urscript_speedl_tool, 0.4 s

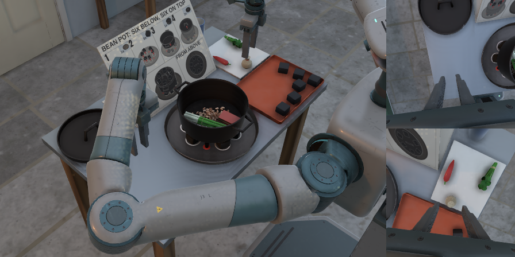R 211 947 1269, 0 100 0, 45 0 89, 62. L -147 856 715, 0 100 1, 67 0 74, 29. Base. Camera 1040, 0 74 67, 100 0 0

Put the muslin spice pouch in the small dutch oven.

speedl(in_tool([0.000, 0.001, 0.111, 0.00, 0.00, 0.00]), a=5) # right
rq_move(131) # right
speedl(in_tool([0.000, 0.000, 0.000, 0.00, 0.00, 0.00]), a=5) # left
rq_move(196) # left
set_base([0.000, 0.000, 0.000])
